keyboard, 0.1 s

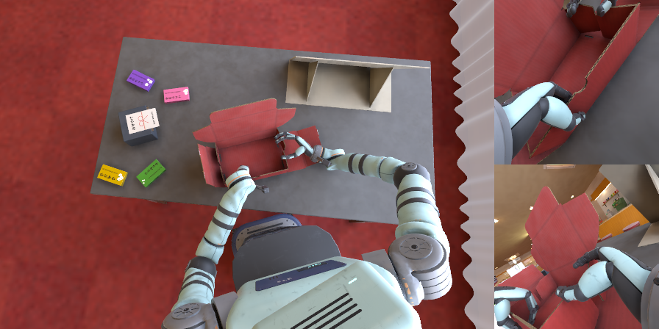R 107 1031 276, -95 7 -30, -31 -15 94, 54, tips 20 12 105, 18 70 106, 8 86 105. L -25 1078 165, 2 95 -31, 7 -31 -95, 0, tips 14 -36 102, 17 -48 103, 4 -48 103. Base. Camera 1886, -2 98 21, 100 2 0

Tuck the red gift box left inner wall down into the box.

R> d1 x27 thumb -1 -6 1 index 0 3 -1 middle 0 -2 -1 L> thumb 0 2 1 index -1 -1 1
